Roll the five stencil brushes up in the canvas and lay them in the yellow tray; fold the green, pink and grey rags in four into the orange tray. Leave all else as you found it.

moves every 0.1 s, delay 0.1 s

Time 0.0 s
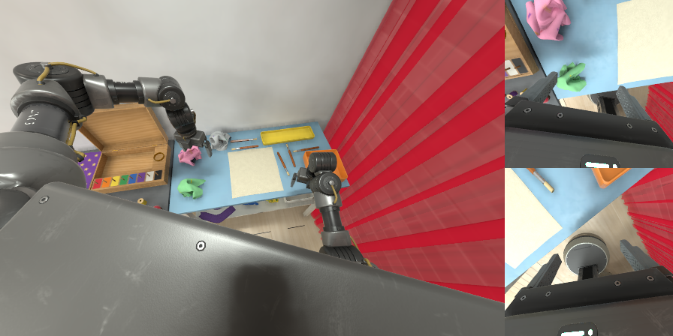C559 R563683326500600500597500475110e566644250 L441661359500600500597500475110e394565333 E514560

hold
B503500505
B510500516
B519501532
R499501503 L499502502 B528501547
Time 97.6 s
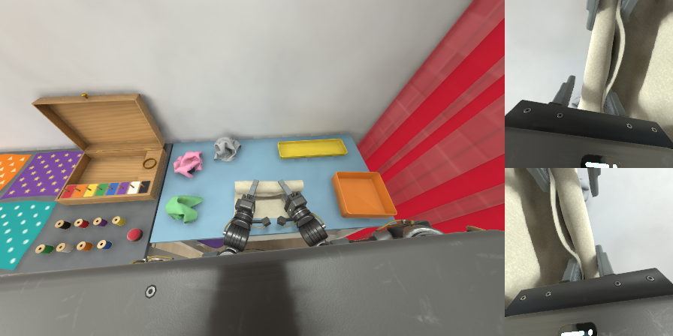C557 R530659330457506590500400507025e616631270 L507659328531507595501600493050e427648245 E495557

L499500496
L497499491
L495498485
L494498481
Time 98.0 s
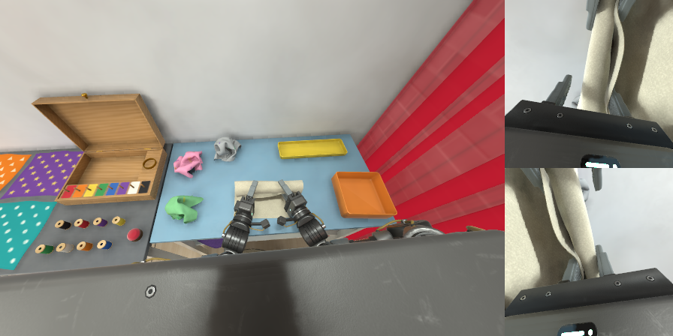C557 R530659330457506590500400507025e616631270 L505659325531507595500600493062e426648244 E495557

L493498480
L493498481499501500500
L495498484498502499500
L497499490
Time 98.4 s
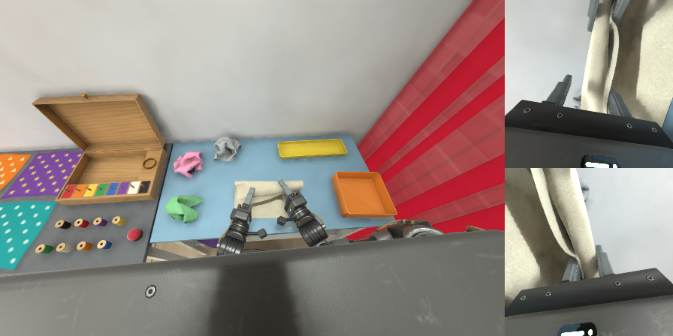C557 R530659330457506590500400507025e616631270 L503658318532508594500600492062e422648238 E495557

hold
L500500500500500500500
hold
hold
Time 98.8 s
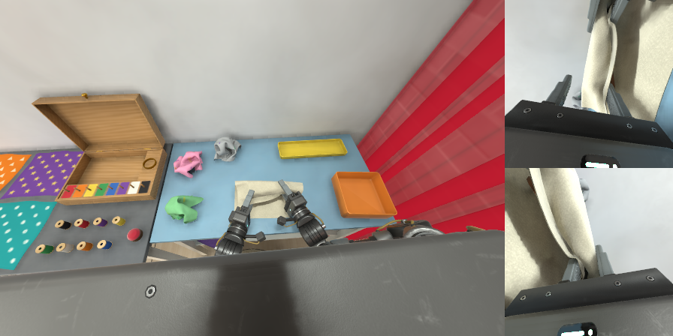C557 R530659330457506590500400507025e616631270 L502658316533509594501600491062e420648237 E495557

hold
hold
L500503501500500500513
L500507502500500500526
L500509502
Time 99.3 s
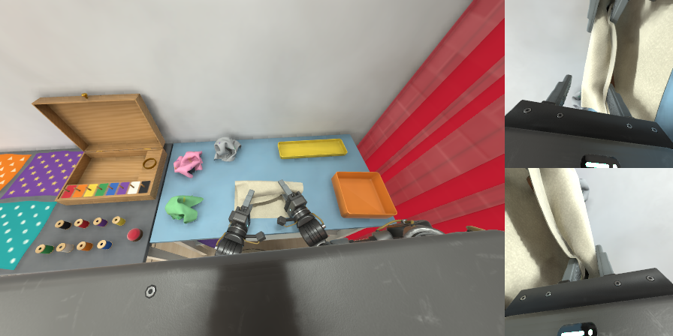C557 R530659330457506590500400507025e616631270 L502658316533509594501600491062e420648237 E495557

L500509502500500500527
L500506501
L499502500
L498499495
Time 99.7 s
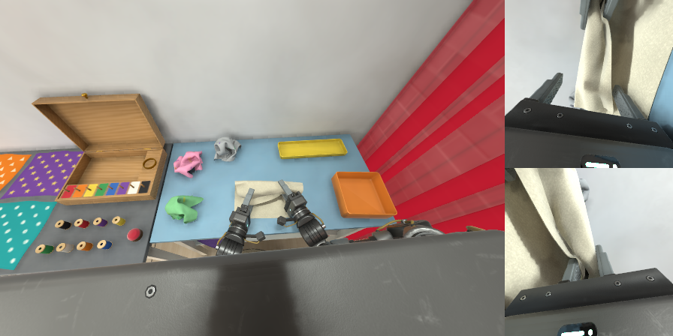C557 R530659330457506590500400507025e616631270 L502662317533508594501600491093e421648237 E495557

L497499491
L496499489
L496499488e495499496
L496499488
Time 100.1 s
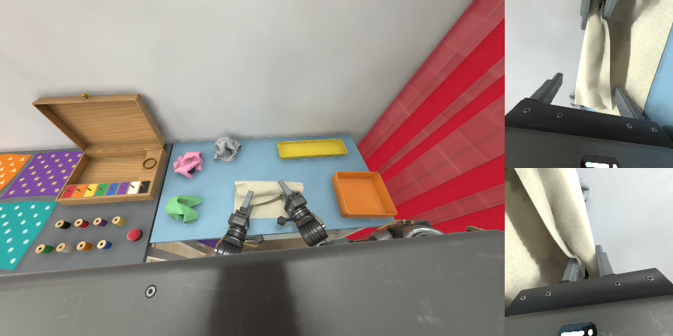C557 R530659330457506590500400507025e616631270 L501661314533509594501600490093e420648235 E495557

L496499490
hold
hold
L500500500
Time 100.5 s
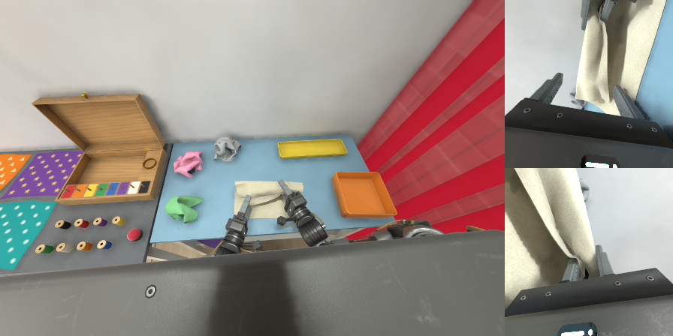C557 R530659330457506590500400507025e616631270 L500661310533509594501600490093e418647233 E495557

hold
hold
L504497499500500500497
L509494499
L518489499500499500500
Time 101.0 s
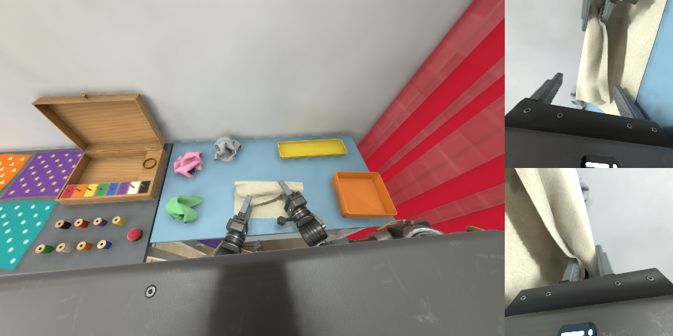C557 R530659330457506590500400507025e616631270 L501661310533509594501600491093e418647233 E495557

L524486499499499500497
L526485500499499500500
L523487502500499501497
L517491506
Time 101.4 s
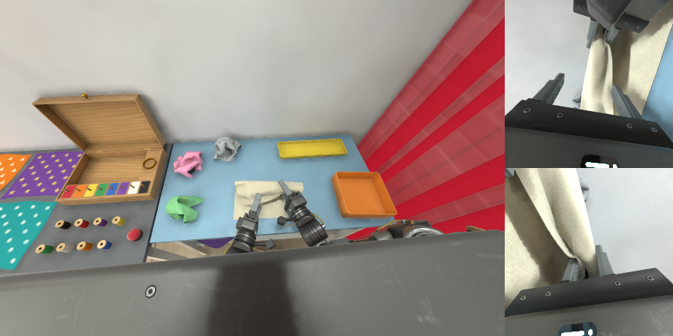C557 R530659330457506590500400507025e615631270 L510655310532509594501599490084e427649232 E495557

R500500500 L510497509500500500497
L504500511
L502501511500500500497
L501501509
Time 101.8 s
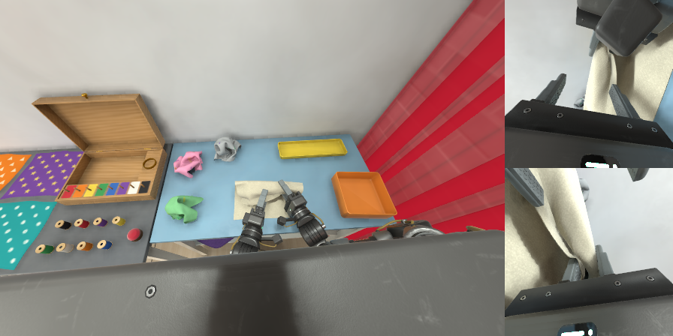C557 R530659330457506590500400507025e616631270 L514654313531509594500599490078e433649234 E495557

L500502507500500500497
L499505505
L499507503501500500497
L499508503
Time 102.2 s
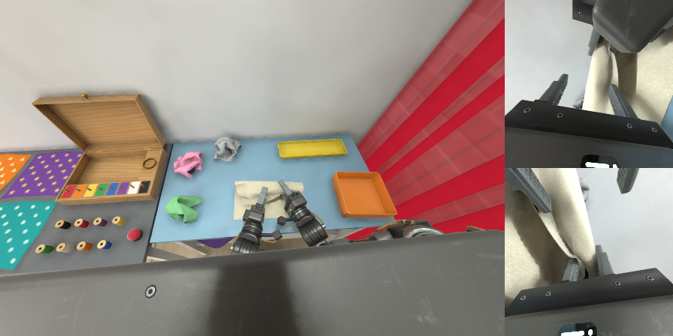C557 R530659330457506590500400507025e616631270 L514655316531509595500600490072e434649236 E495557

L500507504501500500497
L500505507e500500508
L499502510500500500497
L499501513501500500500
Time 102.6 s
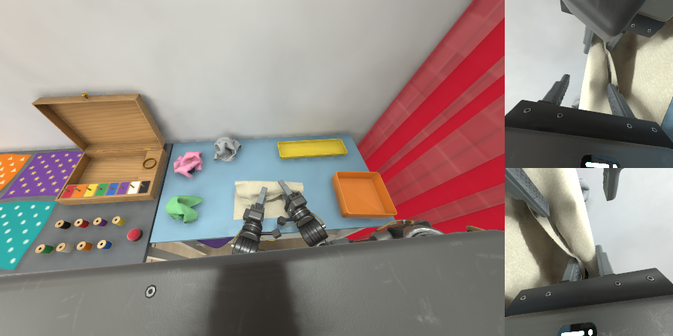C557 R530659330457506590500400507025e616631270 L514658319531508595501600492066e434649238 E495557

L499500513501500500497
L499500513
L498500514500500500497
L499501513
